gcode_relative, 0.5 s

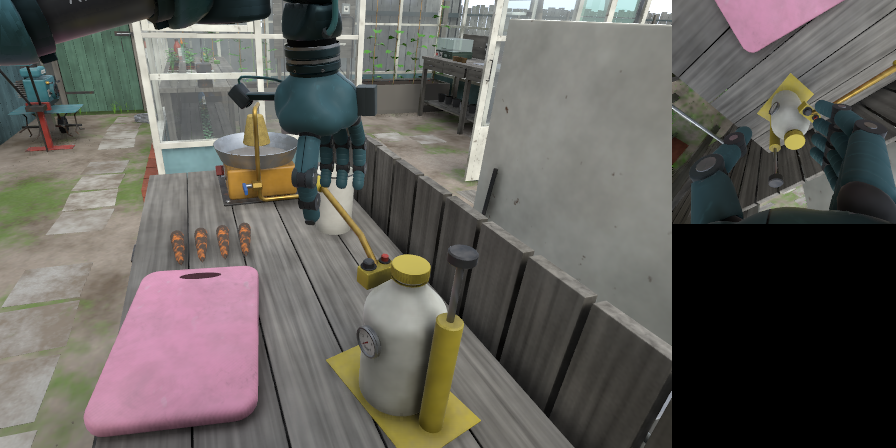R 586 -243 351, 10 -4 -99, 98 19 9, 75, tips 0 -50 145, 35 43 147, 12 43 147, -12 43 147, -35 43 147. Camera 151 -477 556, 80 39 -46, 45 -89 3

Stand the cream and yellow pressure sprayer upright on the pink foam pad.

G91 G1 X46.9 Y-90.9 Z-14.2 A2.6 B-2.9 C-29.5 S75.1
M100 (thumb) 0.0 3.2 0.1
